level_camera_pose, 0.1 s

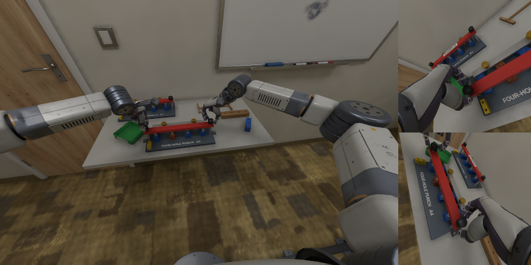R 58 418 533, 0 100 0, -79 1 62, 35, tips 15 22 124, 24 72 125, 6 72 125, -10 40 66, -21 40 59. L -254 417 482, -1 100 0, 20 0 -98, 34, tips 15 -22 124, 23 -71 125, 6 -72 125, -10 -41 66, -21 -39 59. Base. Head -9 44. Camera 517, 0 69 72, 100 0 0
R514605383500600500421501562035t500500500i500500500m500500500r500500500l500500500 L436604370499600500520500402034t500500500i500500500m500500500r500500500l500500500 B500500500 E500500

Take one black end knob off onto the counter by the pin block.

R514604383500600500450501586035t500499500r500500499l500499501 L436605371499600500482500402035
